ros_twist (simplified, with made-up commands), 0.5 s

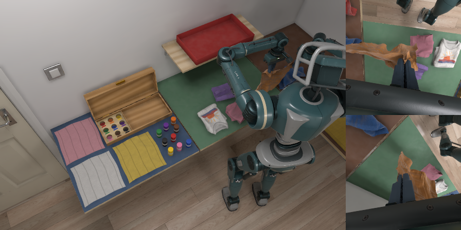R 436 -203 307, 5 27 -96, -99 12 -2, 2. L 376 -12 358, -10 -2 -99, -26 97 1, 2. Base. Camera -598 734 1570, 53 -10 -84, -17 -99 2

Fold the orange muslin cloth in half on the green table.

right_twist: {linear: {x: -0.017, y: -0.017, z: 0.013}, angular: {x: -0.29, y: 0.00, z: 0.45}}
right_gripper: {position: 0.000}
left_twist: {linear: {x: -0.030, y: -0.012, z: -0.037}, angular: {x: -0.01, y: 0.03, z: 0.04}}
left_gripper: {position: 0.005}
cmd_vel: {linear: {x: 0.000, y: 0.000}, angular: {z: 0.000}}
